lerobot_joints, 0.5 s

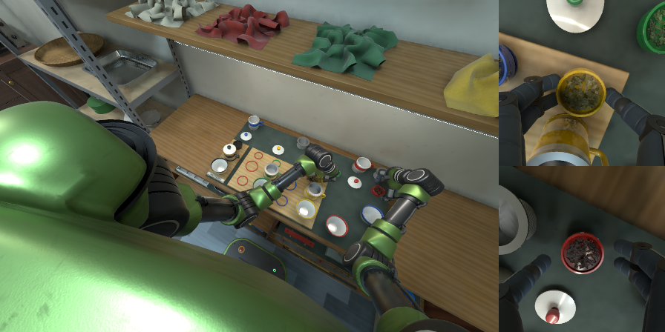R joints 16 24 83 22 -73 131, 669 -363 898, 8 -15 -99, -87 -49 0, 71, tips 0 -44 145, 12 43 146, -12 44 147. L joints -29 20 89 24 -76 128, 574 -83 899, 17 3 -98, 20 -98 0, 46, tips 0 32 145, 12 -31 146, -12 -31 146. Torso joints 640. Base. Camera 94 31 1630, 45 25 -86, 49 -87 0
{"right_j1.pos": 15.8, "right_j2.pos": 24.1, "right_j3.pos": 83.0, "right_j4.pos": 22.5, "right_j5.pos": -72.6, "right_j6.pos": 130.8, "right_grip.pos": 56, "right_thumb_x.pos": 0.0, "right_thumb_y.pos": -44.1, "right_thumb_z.pos": 145.5, "right_index_x.pos": 11.5, "right_index_y.pos": 43.1, "right_index_z.pos": 146.5, "right_middle_x.pos": -11.5, "right_middle_y.pos": 44.1, "right_middle_z.pos": 146.8, "left_j1.pos": -28.9, "left_j2.pos": 20.2, "left_j3.pos": 88.9, "left_j4.pos": 24.5, "left_j5.pos": -75.7, "left_j6.pos": 127.8, "left_grip.pos": 37, "left_thumb_x.pos": 0.0, "left_thumb_y.pos": 32.2, "left_thumb_z.pos": 144.9, "left_index_x.pos": 11.5, "left_index_y.pos": -31.1, "left_index_z.pos": 146.5, "left_middle_x.pos": -11.5, "left_middle_y.pos": -31.4, "left_middle_z.pos": 146.3, "t1.pos": 640.1, "forward.pos": 0.0, "left.pos": 0.0, "turn_left.pos": 0.0}

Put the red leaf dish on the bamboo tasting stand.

{"right_j1.pos": 15.7, "right_j2.pos": 23.6, "right_j3.pos": 80.4, "right_j4.pos": 22.9, "right_j5.pos": -69.5, "right_j6.pos": 129.6, "right_grip.pos": 47, "right_thumb_x.pos": 0.0, "right_thumb_y.pos": -37.2, "right_thumb_z.pos": 145.5, "right_index_x.pos": 11.5, "right_index_y.pos": 36.3, "right_index_z.pos": 146.5, "right_middle_x.pos": -11.5, "right_middle_y.pos": 38.5, "right_middle_z.pos": 146.9, "left_j1.pos": -28.8, "left_j2.pos": 20.0, "left_j3.pos": 87.8, "left_j4.pos": 24.6, "left_j5.pos": -74.6, "left_j6.pos": 127.2, "left_grip.pos": 25, "left_thumb_x.pos": 0.0, "left_thumb_y.pos": 19.5, "left_thumb_z.pos": 142.3, "left_index_x.pos": 11.5, "left_index_y.pos": -20.8, "left_index_z.pos": 144.5, "left_middle_x.pos": -11.5, "left_middle_y.pos": -20.6, "left_middle_z.pos": 144.3, "t1.pos": 640.1, "forward.pos": 0.0, "left.pos": -0.1, "turn_left.pos": 0.0}
